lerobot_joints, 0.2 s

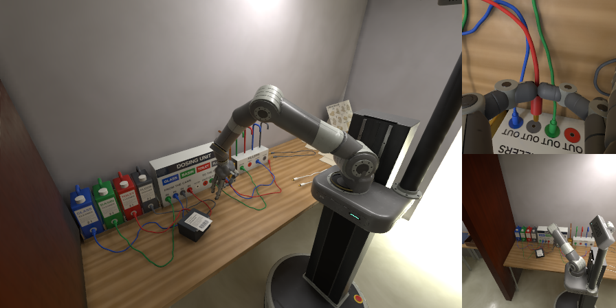R joints 41 54 -31 96 7 45 -87, 259 -535 100, -22 -7 -97, 98 -1 -22, 0, tips 0 -14 159, 30 105 172, 0 8 161, -30 94 177. Torso joints 861. Base. Camera 816 269 841, -51 -71 -48, -81 59 -1
{"j1.pos": 40.8, "j2.pos": 54.3, "j3.pos": -30.7, "j4.pos": 95.6, "j5.pos": 7.2, "j6.pos": 45.1, "j7.pos": -87.1, "grip.pos": 0, "thumb_x.pos": 0.0, "thumb_y.pos": -14.2, "thumb_z.pos": 158.7, "index_x.pos": 30.3, "index_y.pos": 105.3, "index_z.pos": 172.1, "middle_x.pos": 0.0, "middle_y.pos": 8.1, "middle_z.pos": 161.5, "ring_x.pos": -30.3, "ring_y.pos": 93.6, "ring_z.pos": 177.0, "t1.pos": 861.2, "forward.pos": 0.0, "left.pos": 0.0, "turn_left.pos": 0.0}

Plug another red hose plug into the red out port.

{"j1.pos": 40.4, "j2.pos": 59.9, "j3.pos": -31.2, "j4.pos": 87.9, "j5.pos": 7.2, "j6.pos": 47.5, "j7.pos": -87.8, "grip.pos": 0, "thumb_x.pos": 0.0, "thumb_y.pos": 3.8, "thumb_z.pos": 146.7, "index_x.pos": 30.3, "index_y.pos": 106.9, "index_z.pos": 170.6, "middle_x.pos": 0.0, "middle_y.pos": -20.9, "middle_z.pos": 139.5, "ring_x.pos": -30.3, "ring_y.pos": 94.6, "ring_z.pos": 176.0, "t1.pos": 860.1, "forward.pos": 0.0, "left.pos": 0.0, "turn_left.pos": 0.0}
